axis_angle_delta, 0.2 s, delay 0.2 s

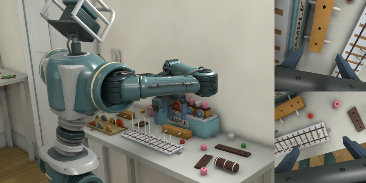R 406 -122 173, 0 0 -100, 0 -100 0, 110. L 496 61 68, 0 0 -100, -99 -17 0, 82. Base. Camera -650 -1330 762, 56 78 -29, 80 -60 -6

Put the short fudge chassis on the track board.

right position: 0.0 0.0 0.0
left position: -0.2 -0.1 -1.5; rotation: 0.99 0.11 -0.06 0.4
base: 0.0 0.0 0.0
